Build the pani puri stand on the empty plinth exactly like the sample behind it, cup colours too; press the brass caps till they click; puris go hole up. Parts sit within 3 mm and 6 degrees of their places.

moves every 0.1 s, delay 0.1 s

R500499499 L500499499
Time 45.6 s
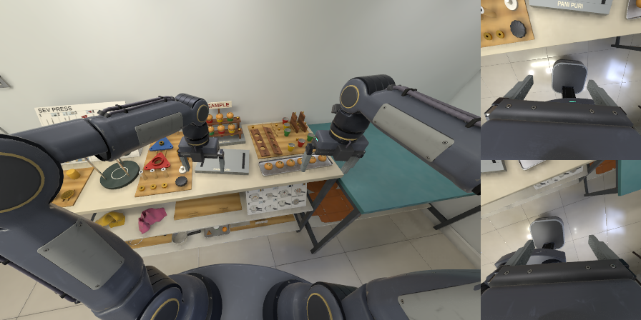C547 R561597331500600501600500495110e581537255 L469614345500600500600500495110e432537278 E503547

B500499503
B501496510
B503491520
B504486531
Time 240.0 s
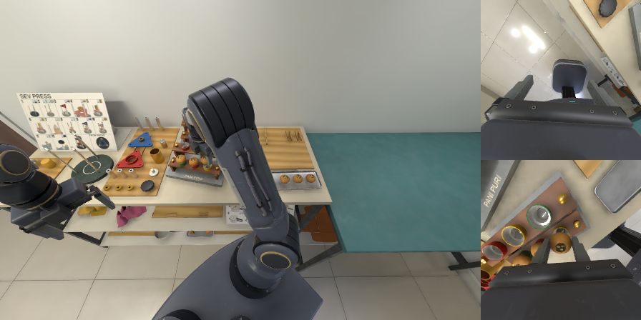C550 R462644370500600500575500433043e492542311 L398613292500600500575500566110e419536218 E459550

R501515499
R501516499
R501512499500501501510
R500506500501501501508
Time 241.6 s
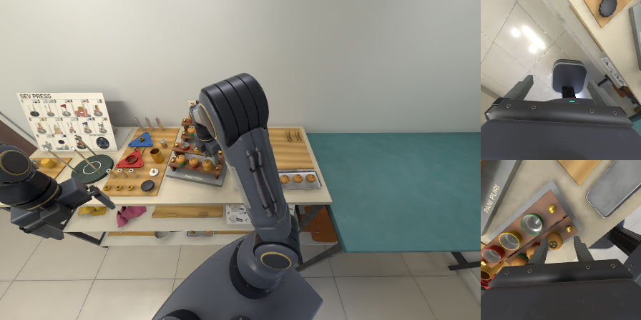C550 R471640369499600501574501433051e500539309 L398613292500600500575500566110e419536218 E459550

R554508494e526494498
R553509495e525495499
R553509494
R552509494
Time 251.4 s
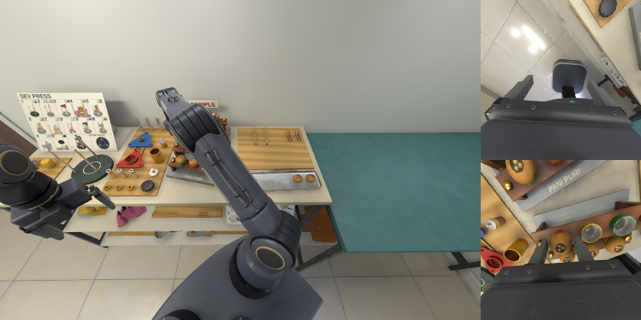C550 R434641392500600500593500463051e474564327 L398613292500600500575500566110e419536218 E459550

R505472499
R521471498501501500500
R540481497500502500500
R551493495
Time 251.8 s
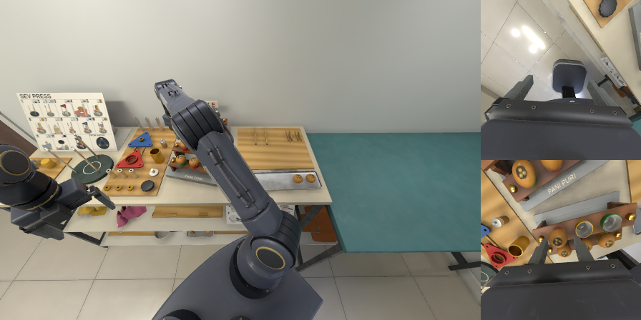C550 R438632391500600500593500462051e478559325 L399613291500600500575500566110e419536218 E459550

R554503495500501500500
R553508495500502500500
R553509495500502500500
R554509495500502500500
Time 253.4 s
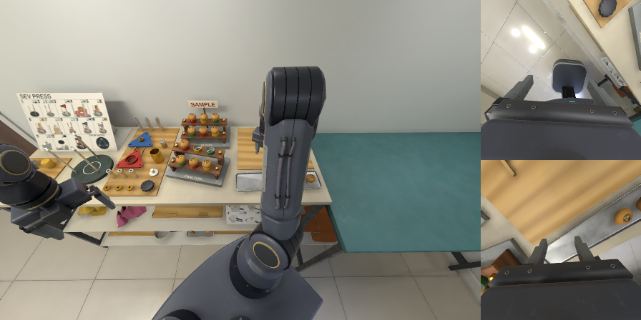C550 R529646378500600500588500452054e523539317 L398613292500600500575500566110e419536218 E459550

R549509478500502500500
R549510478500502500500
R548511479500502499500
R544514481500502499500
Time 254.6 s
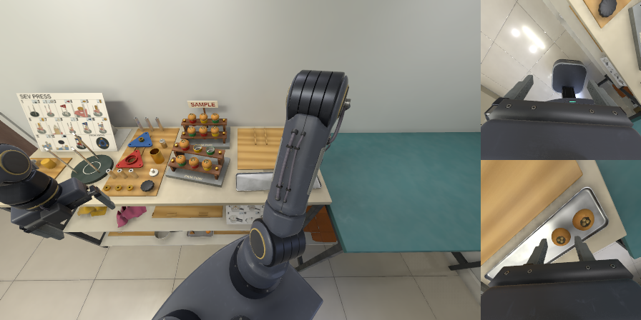C550 R568660362500600500585500447054e535542323 L398613292500600500575500566110e418536218 E459550

hold
hold
R499499499
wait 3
R500509498
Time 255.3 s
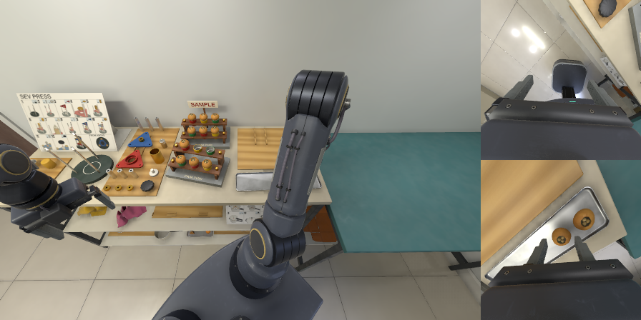C550 R567660362500600500585500447054e535542323 L398613292500600500575500566110e418536218 E459550

R499518497
R499519498
R500515499
R501508499
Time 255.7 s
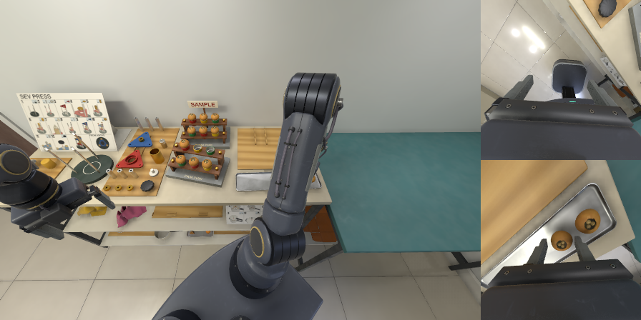C550 R567667362500600500585500447054e535545327 L398613292500600500575500566110e418536218 E459550

R500502499
hold
R500499499500500500497
R500499499500501500496
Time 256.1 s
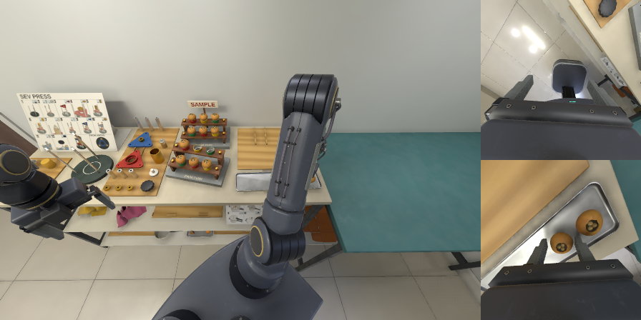C550 R567669362500600500585500447054e535547329 L398613292500600500575500566110e418536218 E459550

hold
R500499499501500500497
hold
R500499498500500500497
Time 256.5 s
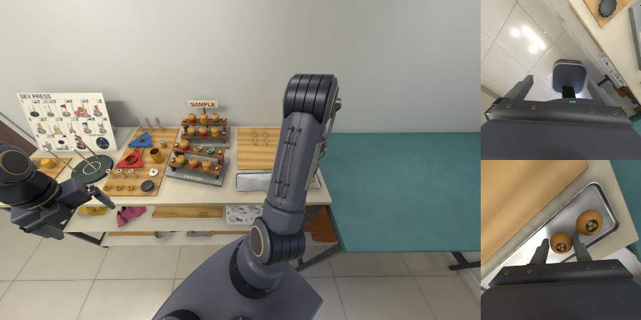C550 R567669362500600500585500447047e535546329 L398613292500600500575500566110e418536218 E459550

hold
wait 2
R500499499500500500497
R500499499500500500496
hold
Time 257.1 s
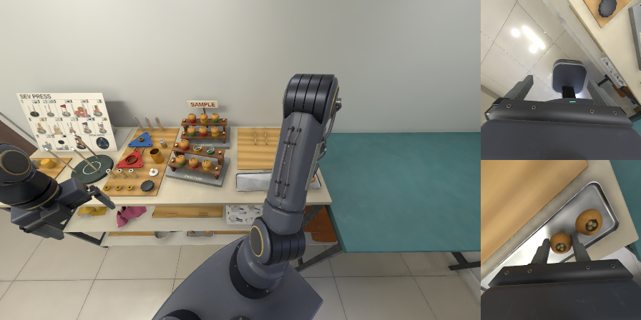C550 R567669362500600500585500447044e535546329 L398613292500600500575500566110e418536218 E459550

hold
R494487502
R485475506500500500496
R471471511500501500509
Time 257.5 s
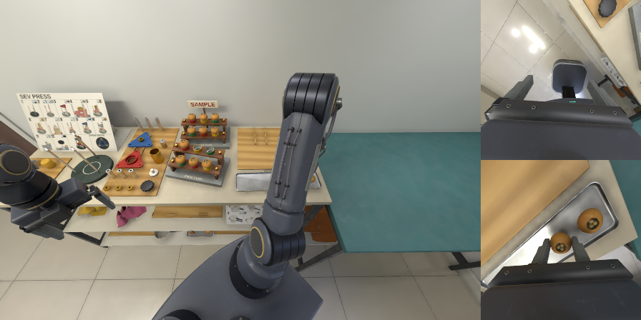C550 R565665363500600500585500447042e534545328 L398613292500600500575500566110e418536218 E459550

R459474516500502500500e482488483
R452479519500502500497
R450483520500502500496
R451484519500502500509
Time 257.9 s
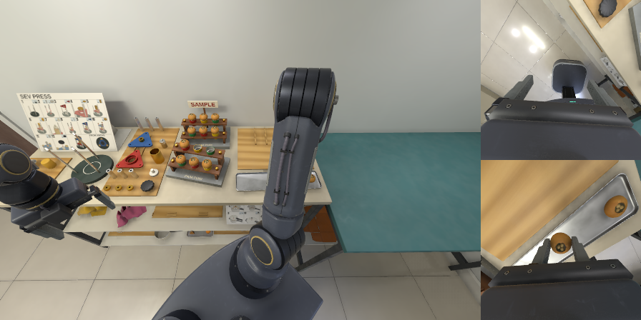C550 R547655370500600500583500445042e528540320 L398613292500600500575500566110e418536218 E459550

R450484519500502500500
R450484518501503500500
R450485517
R450485515500502501500
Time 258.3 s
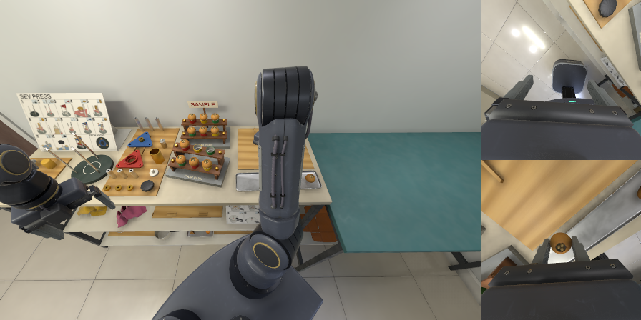C550 R525648379501600500581500442042e518539319 L398613292500600500575500566110e419536218 E459550

R450485513500503501509
R448485511
R448485509500502500500e471505498
R447484506500502500500
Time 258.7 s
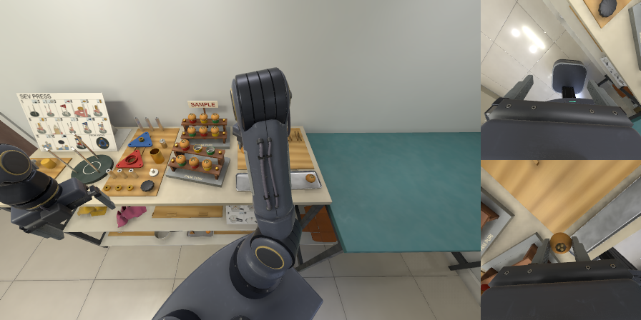C550 R500641385500600500579500439043e505541318 L398613292500600500575500566110e419536218 E459550

R447484504500502500500
R447485503500502501500
R447485503500502501500
R448485503500502500500
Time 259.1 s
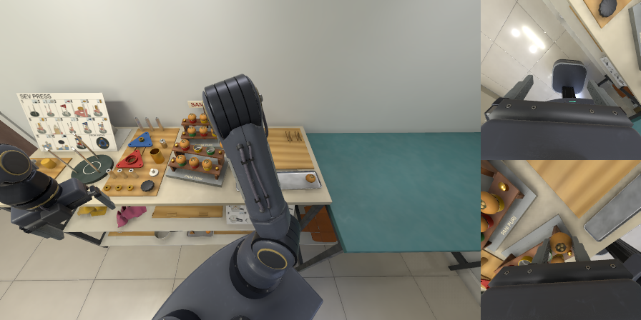C550 R479635387500600500577500436043e497544317 L398613292500600500575500566110e419536218 E459550

R448486503501502500500
R450491502501502501500
R454496502500502501500
R468505501
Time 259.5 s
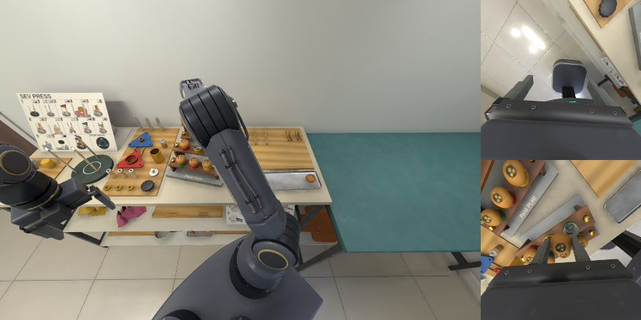C550 R457630388500600500575500434043e486549318 L398613292500600500575500566110e419536218 E459550

R483511501500501500500
R494508500
hold
R502500499
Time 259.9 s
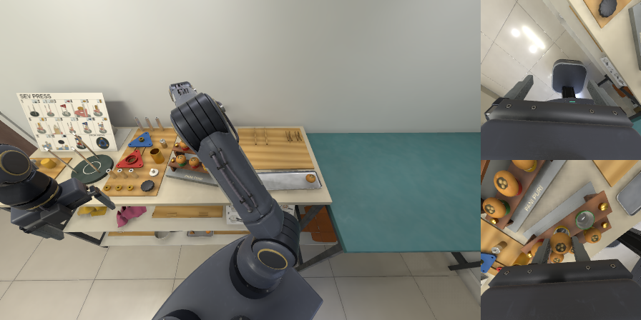C550 R449634388500600500574500433043e480554319 L398613292500600500575500566110e419536218 E459550

hold
hold
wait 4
R501507499
R501514499
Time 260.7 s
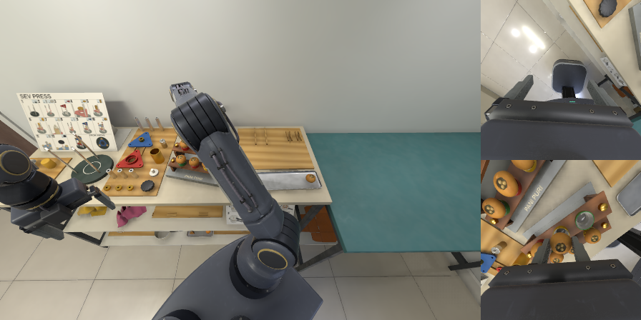C550 R450634388500600500574500433043e480553319 L398613292500600500575500566110e419536218 E459550

R501516499
R501512499501499500510
R501506499501499500508
hold
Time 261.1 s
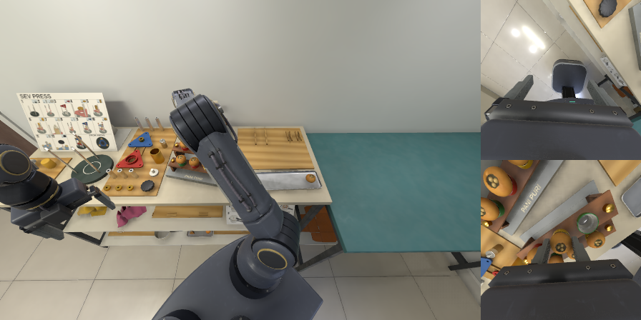C550 R450640388500600500575500433043e479555320 L398613292500600500575500566110e419536218 E459550

hold
hold
hold
hold
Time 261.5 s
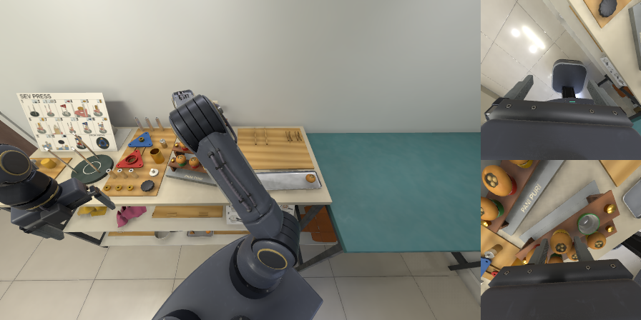C550 R450641388500600501575500434051e479555320 L398613292500600500575500566110e419536218 E459550

R501499499
hold
hold
R501485499
R504472499
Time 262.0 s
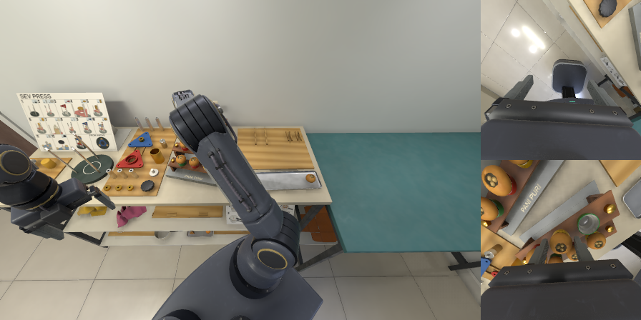C550 R450640388500600500575500434051e479555320 L398613292500600500575500566110e419536218 E459550

R521472498e513487493
R539481497e520484493
R550493496e525483495
R553503496e526485497
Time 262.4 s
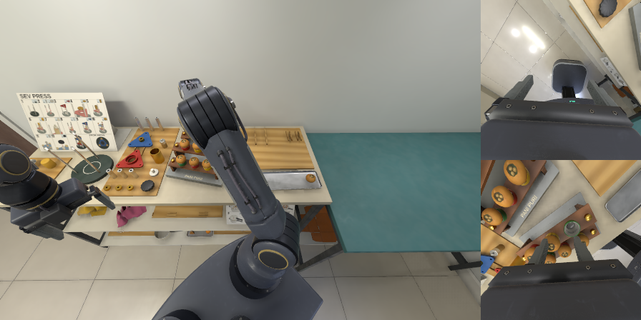C550 R464630388500600501575501434051e488547317 L398613292500600500575500566110e419536218 E459550

R553508496e525488499
R553509496e524490501
R554509496e524491502
R553509495e524493502
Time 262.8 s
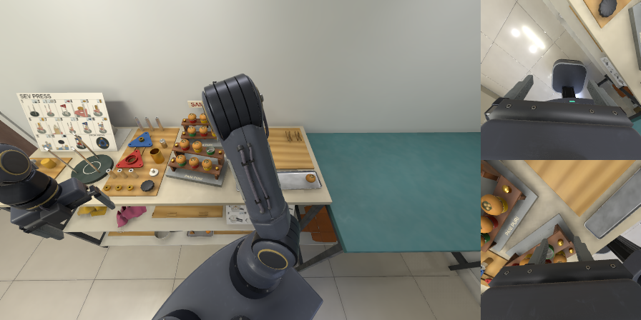C550 R484634386500600501575500434051e497543316 L398613292500600500575500566110e419536218 E459550

R553510494e524495502
R552510493500501500503e523496502
R552509492
R551509490500500500500
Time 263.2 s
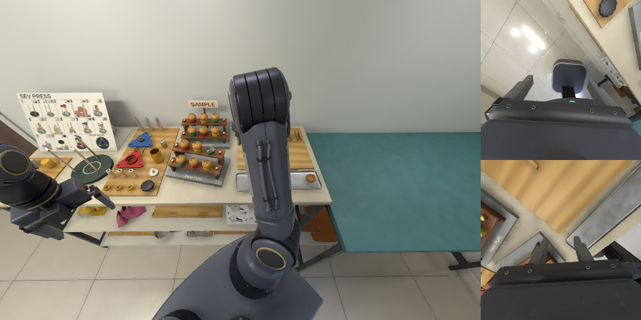C550 R507638384500600501574501433051e508540316 L398613292500600500575500566110e419536218 E459550

R550509489
R550509487
R552509485
R551509484
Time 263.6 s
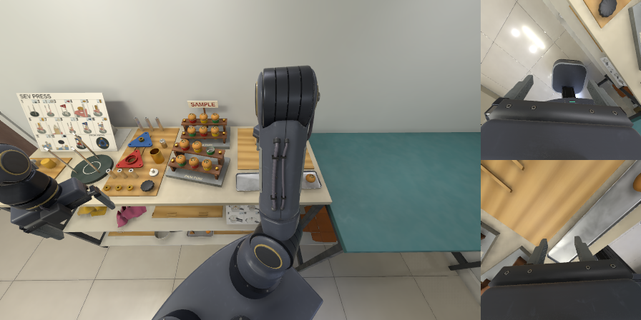C550 R530643379500600500575501433054e519538316 L398613292500600500575500566110e419536218 E459550

R550509484
R549510485
R550510484
R550509484
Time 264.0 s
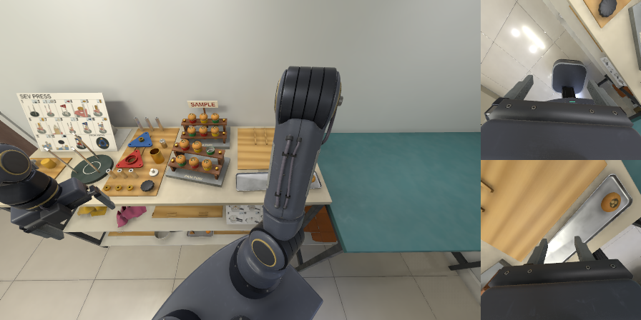C550 R552648373500600500575501433054e528539317 L398613292500600500575500566110e418536218 E459550

R549509485500500500500
R549511485500500500503
R545515486
R540517487
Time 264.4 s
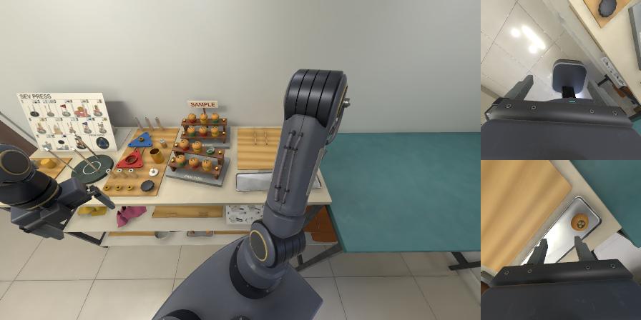C550 R573652367499600500574501433054e533541322 L398613292500600500575500566110e418536218 E459550

R527518490
R513516494
R505508498
hold
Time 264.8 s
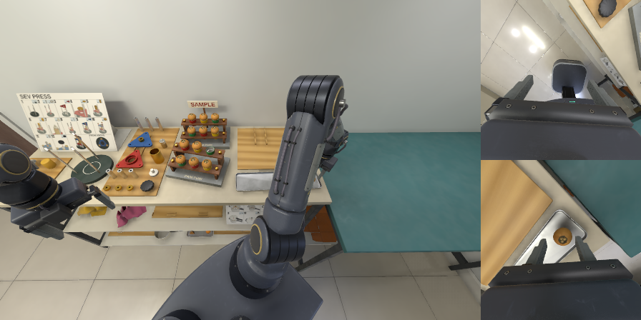C550 R583660363500600500574500433057e538547329 L398613292500600500575500566110e418536218 E459550

R499499499
hold
hold
hold
R500508496
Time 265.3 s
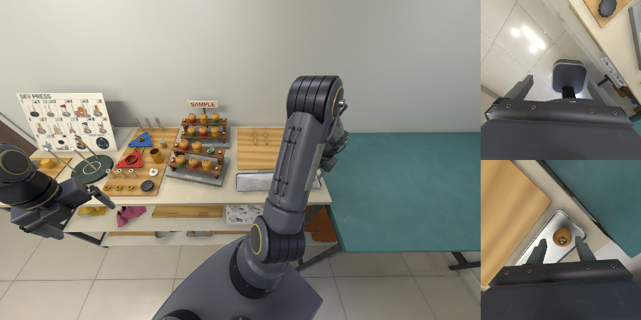C550 R583660364500600500574500433057e538547330 L398613292500600500575500566110e418536218 E459550

R499517495
R499519496
R500515498
R501508498
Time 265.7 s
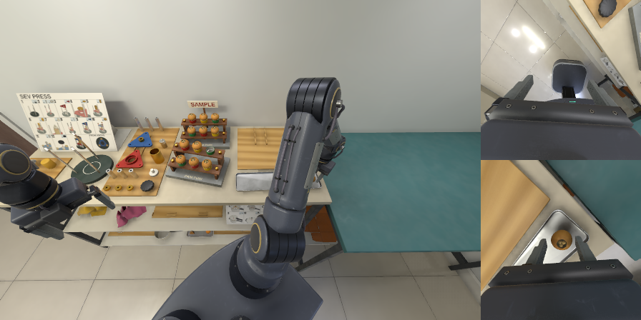C550 R583666363500600500574500433057e539550333 L398613292500600500575500566110e418536218 E459550

hold
hold
R500499499500500500497
R500499499500500500496
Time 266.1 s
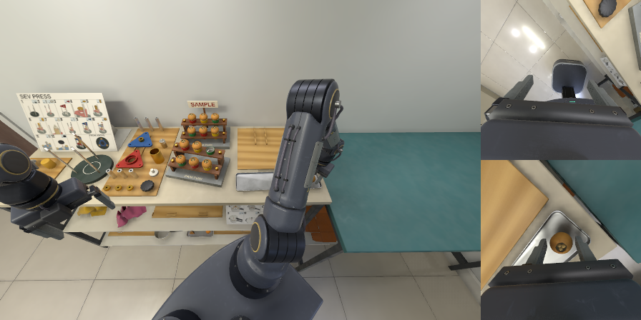C550 R583668362500600500574500433057e539551334 L398613292500600500575500566110e418536218 E459550

hold
R500499498500500500497
hold
R500499499500500500497
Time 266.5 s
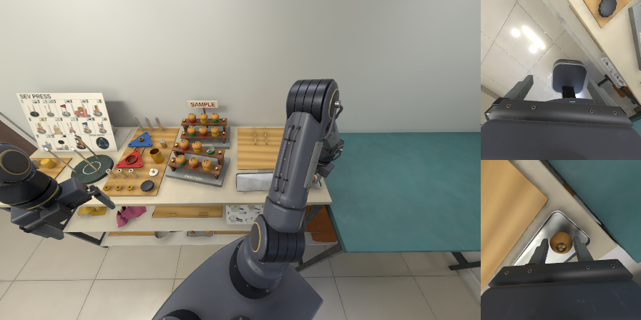C550 R583668362500600500574500433050e539551334 L398613292500600500575500566110e418536218 E459550

hold
R500499499500500500497
hold
R500499499500500500497
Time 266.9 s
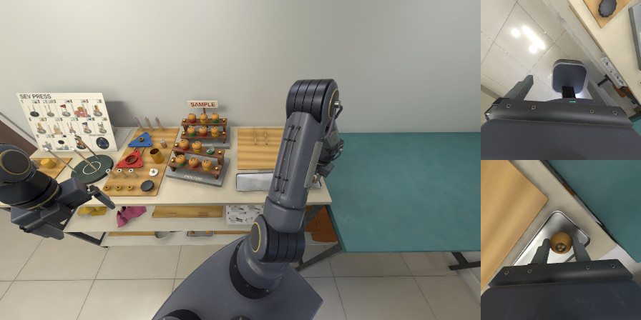C550 R583668362500600500574500433044e539551335 L398613292500600500575500566110e418536218 E459550

hold
hold
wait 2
R493487500
R484475501e486484483
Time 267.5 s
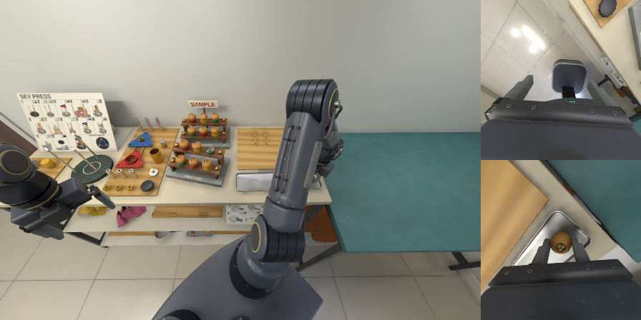C550 R583668363500600500574500433042e539551335 L398613292500600500575500566110e418536218 E459550

R469472504
R457476507
R450479509
R449482508500500500500
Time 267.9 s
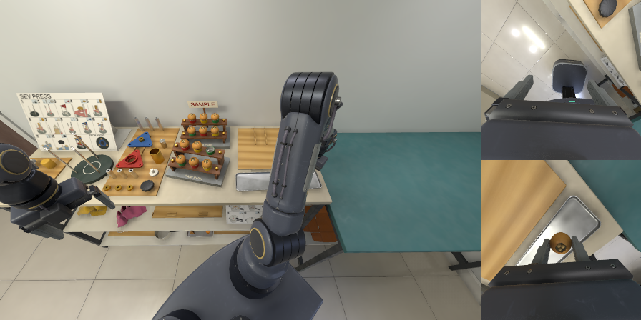C550 R570658365500600500574500433042e532544325 L398613292500600500575500566110e418536218 E459550

R449484509
R447484509
R448485509500500500500
R448485509e480495491
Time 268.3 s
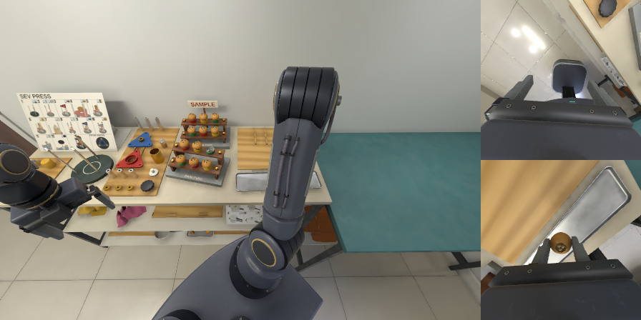C550 R548651369500600500574500433042e526538316 L398613292500600500575500566110e418536218 E459550

R448485509
R447485509
R448485509
R449484509
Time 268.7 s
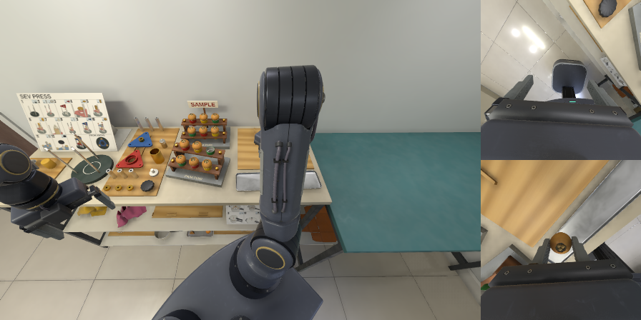C550 R525645373500600500574500433042e518537313 L398613292500600500575500566110e419536218 E459550

R449485509
R448485509
R448485509
R449485509
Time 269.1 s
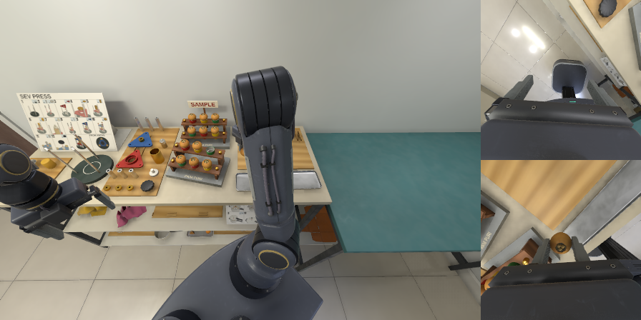C550 R502638378500600500574500433042e507538312 L398613292500600500575500566110e419536218 E459550

R449485509
R450487509
R452491508
R456496508
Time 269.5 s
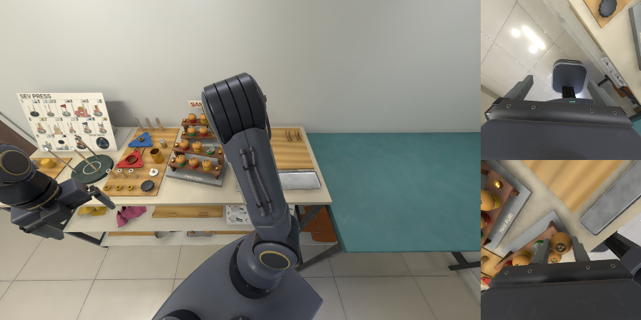C550 R480632382500600500574500433042e496541312 L398613292500600500575500566110e419536218 E459550

R471504505
R484510503
R493507500
hold
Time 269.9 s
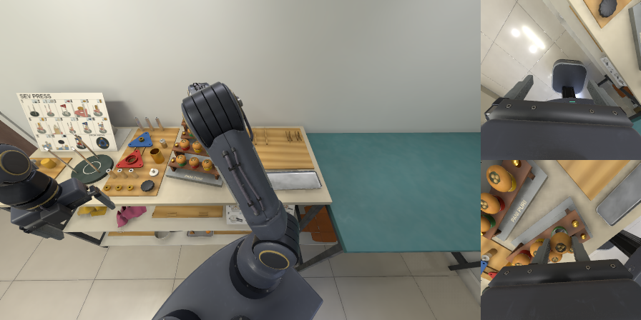C550 R465633385500600500574500433042e488546315 L398613292500600500575500566110e419536218 E459550

hold
hold
R501500500
hold
hold
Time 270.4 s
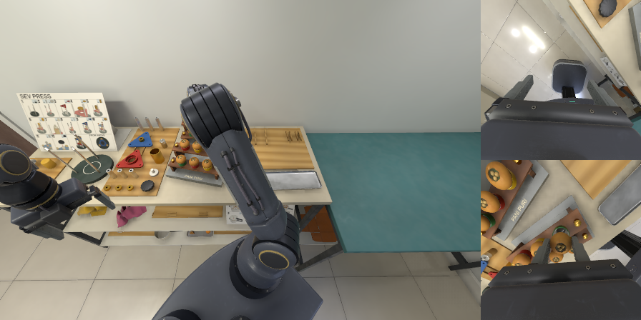C550 R465634385500600500574500433042e487547315 L398613292500600500575500566110e419536218 E459550

hold
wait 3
R502506499
R502514499500500499500
R501515499e491506503
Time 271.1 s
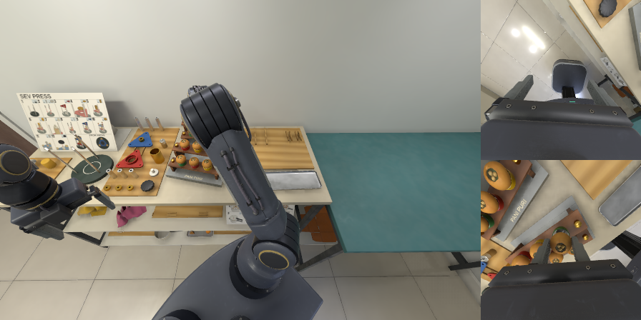C550 R465636385500600500574500433042e487547316 L398613292500600500575500566110e419536218 E459550

R501511500501500500509e493505502
R501506499
hold
hold
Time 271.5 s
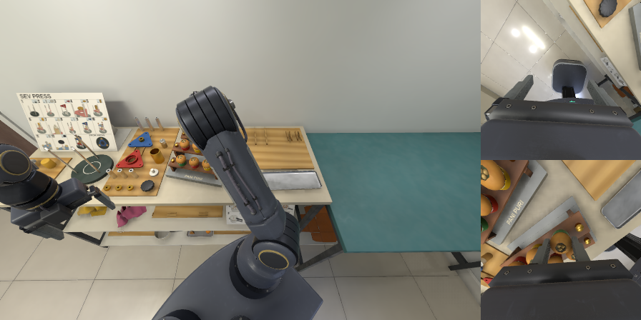C550 R465640385501600500574500433042e485549316 L398613292500600500575500566110e419536218 E459550

hold
hold
hold
hold
R500484499
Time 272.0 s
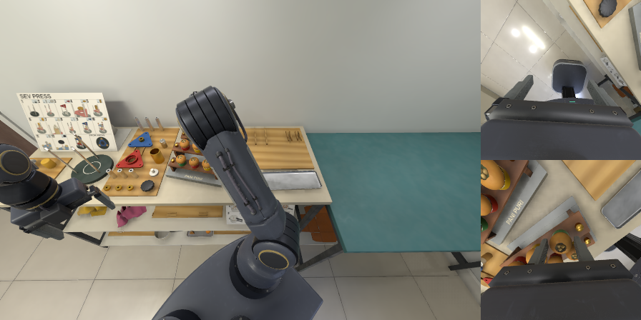C550 R465640385501600500574500433051e485549316 L398613292500600500575500566110e419536218 E459550

R502470498500500500512
R513464490
R525465481500500500525
R535474473
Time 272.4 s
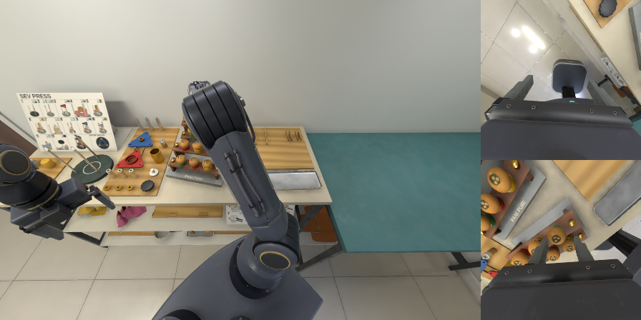C550 R469628382500600501574500433057e489544313 L398613292500600500575500566110e419536218 E459550

R541485468500500500527
R544492466
R544495466500500500514e547485476
R540497470
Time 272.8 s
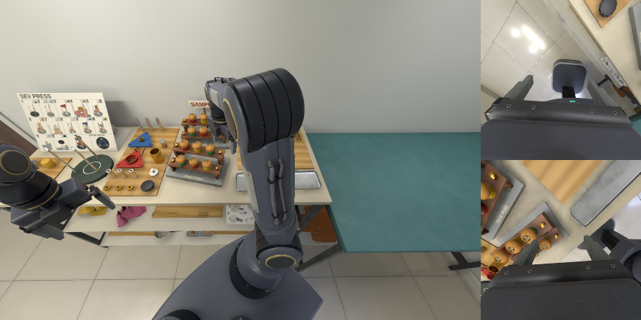C550 R486622369500600501574501433098e507535301 L398613292500600500575500566110e419536218 E459550

R535497474
R529498478499500499506
R522499482
R515499488
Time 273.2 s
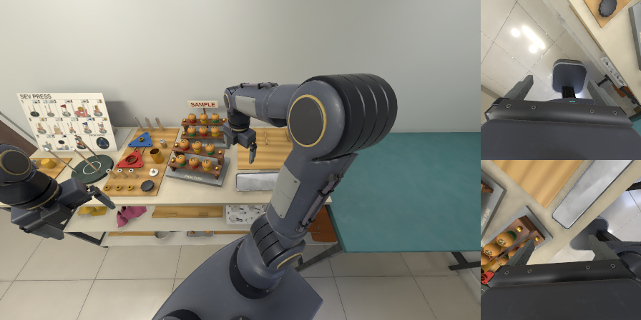C550 R500622359500600500575500433110e529532294 L398613292500600500575500566110e418536218 E459550

R507498493
hold
hold
hold
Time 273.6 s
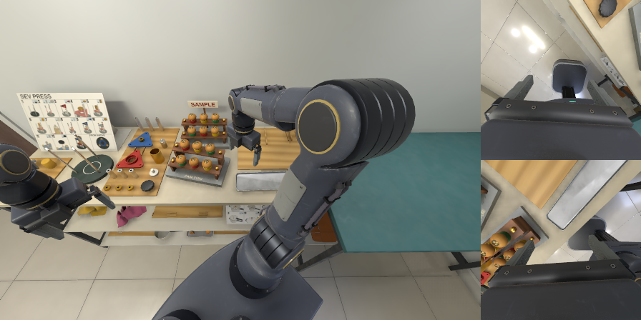C550 R502622357500600500575500433110e531531291 L398613292500600500575500566110e419536218 E459550

hold
hold
hold
hold
